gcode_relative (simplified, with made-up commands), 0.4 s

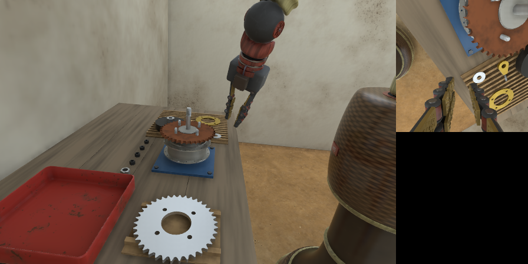R 526 89 133, 16 -38 -91, 94 -21 26, 25. Camera 465 744 356, 23 -89 -40, -96 -28 6

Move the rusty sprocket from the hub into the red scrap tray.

G91 G1 X-10.5 Y91.9 Z-10.2 A-7.0 B-16.1 C-0.6 S19.2
